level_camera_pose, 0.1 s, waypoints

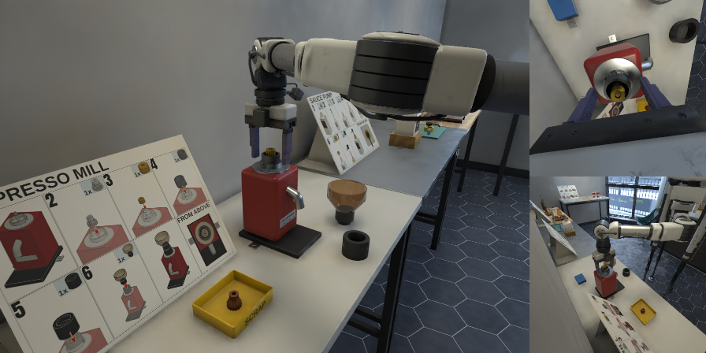R 10 260 764, 0 100 -1, 81 0 -58, 76. Camera 471, 0 38 93, 100 1 0
R503565441500600499581500442076

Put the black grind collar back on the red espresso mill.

R503564441500600499581500442076
